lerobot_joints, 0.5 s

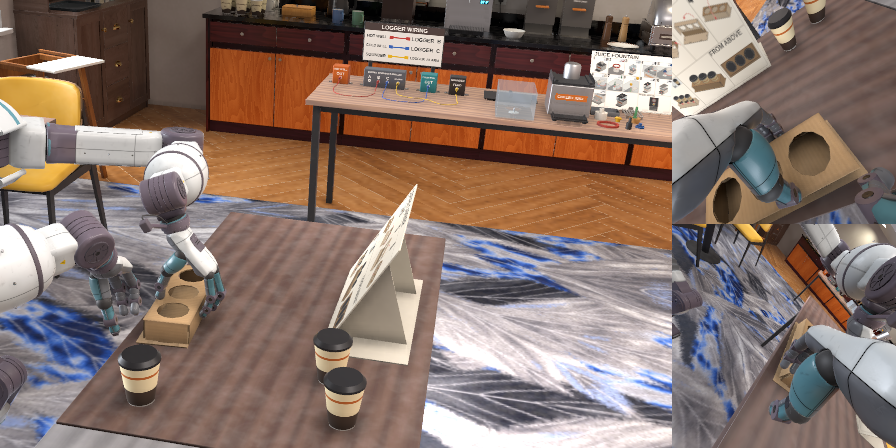R joints 119 56 -80 117 107 -62 -49, 641 -109 85, 18 3 -98, -20 98 0, 61, tips 21 17 153, 30 98 155, 6 98 155. L joints 120 38 -82 112 66 -93 83, 706 52 54, -28 -6 -96, -94 -17 28, 85, tips 20 -4 153, 30 -109 154, 6 -109 154. Torso joints 273. Base. Camera 1419 -1410 921, -23 90 -38, 96 27 6
{"right_j1.pos": 119.3, "right_j2.pos": 56.1, "right_j3.pos": -80.3, "right_j4.pos": 116.6, "right_j5.pos": 107.0, "right_j6.pos": -61.8, "right_j7.pos": -48.9, "right_grip.pos": 51, "right_thumb_x.pos": 21.2, "right_thumb_y.pos": 17.0, "right_thumb_z.pos": 153.2, "right_index_x.pos": 30.0, "right_index_y.pos": 97.6, "right_index_z.pos": 154.5, "right_middle_x.pos": 6.1, "right_middle_y.pos": 98.4, "right_middle_z.pos": 154.6, "left_j1.pos": 119.7, "left_j2.pos": 37.9, "left_j3.pos": -82.0, "left_j4.pos": 112.2, "left_j5.pos": 66.1, "left_j6.pos": -93.0, "left_j7.pos": 82.8, "left_grip.pos": 71, "left_thumb_x.pos": 20.3, "left_thumb_y.pos": -4.1, "left_thumb_z.pos": 153.2, "left_index_x.pos": 30.1, "left_index_y.pos": -109.0, "left_index_z.pos": 154.4, "left_middle_x.pos": 5.5, "left_middle_y.pos": -109.1, "left_middle_z.pos": 154.5, "t1.pos": 273.3, "forward.pos": 0.0, "left.pos": 0.0, "turn_left.pos": 0.0}

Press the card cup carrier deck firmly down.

{"right_j1.pos": 121.2, "right_j2.pos": 47.5, "right_j3.pos": -81.1, "right_j4.pos": 105.1, "right_j5.pos": 112.5, "right_j6.pos": -67.6, "right_j7.pos": -49.2, "right_grip.pos": 50, "right_thumb_x.pos": 21.2, "right_thumb_y.pos": 17.1, "right_thumb_z.pos": 153.2, "right_index_x.pos": 30.0, "right_index_y.pos": 97.5, "right_index_z.pos": 154.5, "right_middle_x.pos": 6.1, "right_middle_y.pos": 98.1, "right_middle_z.pos": 154.6, "left_j1.pos": 119.5, "left_j2.pos": 37.9, "left_j3.pos": -82.5, "left_j4.pos": 113.0, "left_j5.pos": 64.9, "left_j6.pos": -92.8, "left_j7.pos": 83.5, "left_grip.pos": 59, "left_thumb_x.pos": 21.3, "left_thumb_y.pos": -12.7, "left_thumb_z.pos": 154.0, "left_index_x.pos": 30.1, "left_index_y.pos": -104.1, "left_index_z.pos": 154.4, "left_middle_x.pos": 5.5, "left_middle_y.pos": -105.3, "left_middle_z.pos": 153.6, "t1.pos": 271.9, "forward.pos": 0.0, "left.pos": 0.0, "turn_left.pos": 0.0}
